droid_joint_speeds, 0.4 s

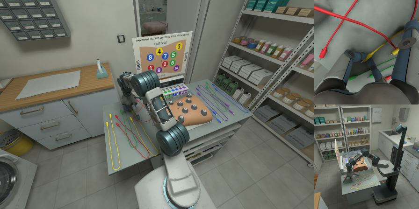R joints 9 -24 39 85 0 56 -90, 659 93 898, 0 0 -100, -27 96 0, 7, tips 0 -12 157, 120 0 142, 0 13 157, -120 0 141. Torso joints 596. Base. Camera 15 133 1570, 65 -27 -71, -38 -93 0

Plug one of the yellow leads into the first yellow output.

[-0.03, -0.02, -0.15, -0.05, 0.00, 0.21, -0.09, 1.00, 0.000, 0.000, 0.000, -0.014, 0.000, 0.012, 0.000, 0.000, 0.000, 0.004, 0.000, 0.002, 0.000, 0.000, 0.000, 0.000]
